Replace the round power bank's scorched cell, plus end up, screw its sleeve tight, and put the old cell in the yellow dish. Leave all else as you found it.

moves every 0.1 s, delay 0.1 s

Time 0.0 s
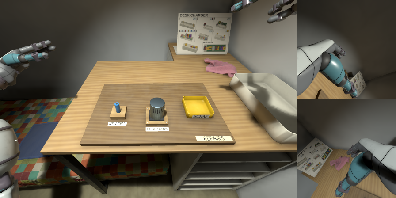C543 R580512360477564573597513519119t521486652i530630654m506630655e656482246 L400545366588483545544494411119t521513652i530370654m506370654e395635240

hold
B497500505
B491500517
B482499534
B474499550
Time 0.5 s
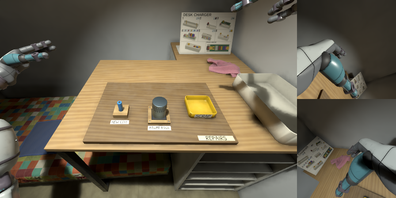C543 R580512360477564573597514519119t521486652i530630654m506630655e655482245 L400545366588483545544493411119t521513652i530370654m506370654e394634240

B467499561
B463498568
B462497571
B464497569
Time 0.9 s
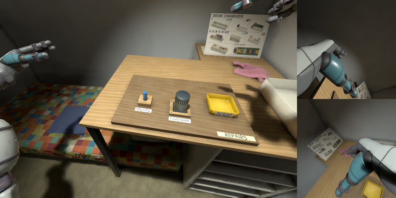C543 R580512360477564573597513519119t521486652i530630654m506630655e656481246 L400545366588483545544493411119t521513652i530370654m506370654e395635240

B468498561
B473499550
B481500535
B491500518
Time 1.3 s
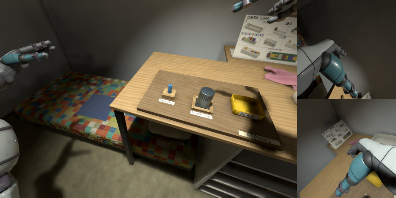C543 R580512360477564573597513519119t521486652i530630654m506630655e656481247 L400545366588483545544494411119t521514652i530370654m506370654e395635241

hold
hold
hold
hold
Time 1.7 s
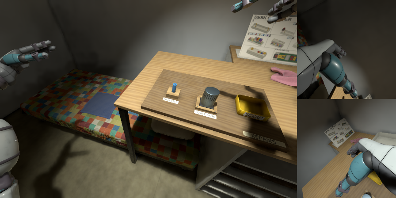C543 R580512360477564573597514519119t521486652i530630654m506630655e655482246 L400545366588483545544493411119t521514652i530370654m506370654e394634240

hold
hold
hold
R499502500497503502500t500501500i500499500m500499500
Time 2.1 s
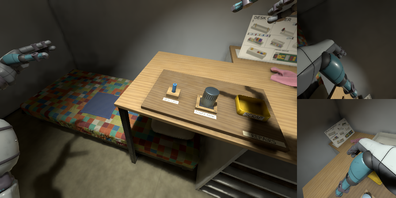C543 R580512360477564573597513519119t521486652i530630654m506630655e656482246 L400545366588483545544494411119t521514652i530370654m506370654e395635240

R498503499494507505500t500504501i500496501m500496500
R496505498489512509500t500507501i500493501m500493500
R495509497485517512500t500509501i500491501m500490500
R493512497481523515500t500510500i500490500m500489500
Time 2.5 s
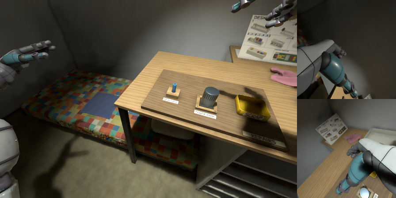C543 R579515358480571567596527500108t522494653i530621655m506623654e650474250 L400545366588483545544494411119t521514652i530370654m506370654e395635241

R492514497478527516500t500505500i500496500m500495500
R492515496477529516500t500504500i500497500m500495500
R492516496477531515500t500503500i500499500m500499500e473486530
R493518496478532513500t500510501i500494500m500497500
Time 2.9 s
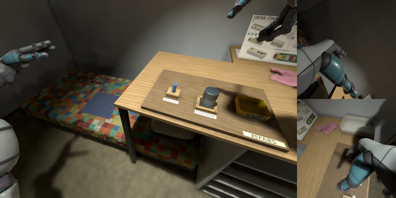C543 R576521356486585550578541453094t522501653i530615655m506615654e638465261 L400545366588483545544493411119t521514652i530370654m506370654e395635240

R493519497478533511500t500502500i500499500
R492520497479534509500t500503500i500499500
R492521497480535507500t500497500
R493523497481536505500t500498500
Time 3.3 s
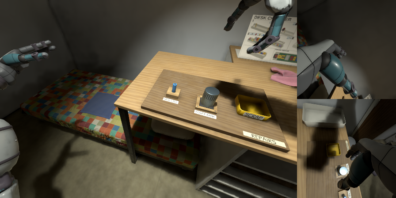C543 R573530353493595529539529413088t522505654i530613655m506614654e628463273 L400545366588483545544493411119t521514652i530370654m506370654e395634240

R493525497482536504500e487509525
R493526496484537503500e494512520
R494528496486538502500e500512513
R494530495490539501500e507512505
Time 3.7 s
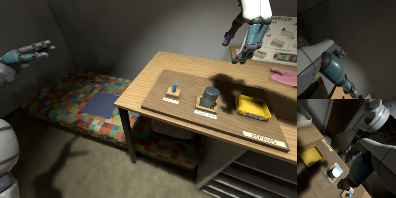C543 R570541351499600509487508401090t522503654i530613655m506614654e625466281 L400545366588483545544493411119t521514652i530370654m506370654e395634240

R493532494493540501500
R493533493495541501500
R493534492497541501500
R494535492498540501500
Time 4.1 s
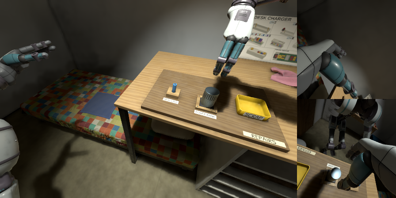C543 R567554348501600500435501424090t522503654i530613655m506614654e631470278 L400545366588483545544493411119t521514652i530370654m506370654e395634240

R494535493499538501500
R495535494500533501500
R495535495501526501500
R497534496501517501500
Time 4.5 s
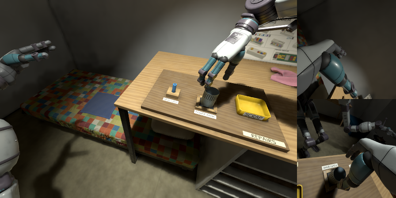C543 R564569346501600499407500463090t521503654i530613655m506614654e638473272 L400545366588483545544494411119t521514652i530370654m506370654e394635240

R499532498501510501500
R500529499e507513503
R500524499e505512505
R500517500e503508504
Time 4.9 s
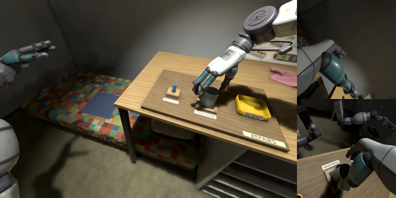C543 R564581345500600499404500471090t522503654i530613655m506614654e640477273 L400545366588483545544493411119t521514652i530370654m506370654e394635240

R500510500e501505503
R500505499
hold
hold
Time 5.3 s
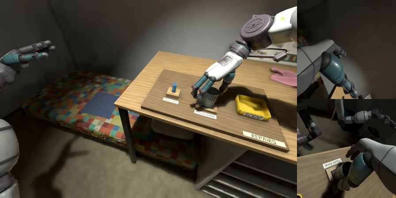C543 R564583345500600500404500471090t522503654i530613655m506614654e640479274 L400545366588483545544494411119t521514652i530370654m506370654e394635240

hold
R506499504m500498500
R510498508t500504500i500497500m500495500
R509499507m500495500
Ri500496500m500495500
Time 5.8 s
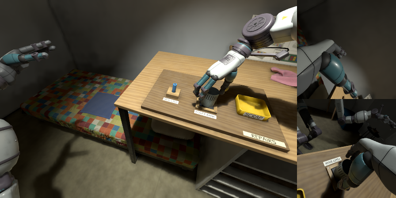C543 R566583347499600500404499471084t522506654i530611655m506610654e641479274 L400545366588483545544494411119t521514652i530370654m506370654e394634240

Rt500503500i500496500m500495500
Rt500503500m500495500
Rt500503500i500496500m500495500
Rt500503500i500496500m500495500
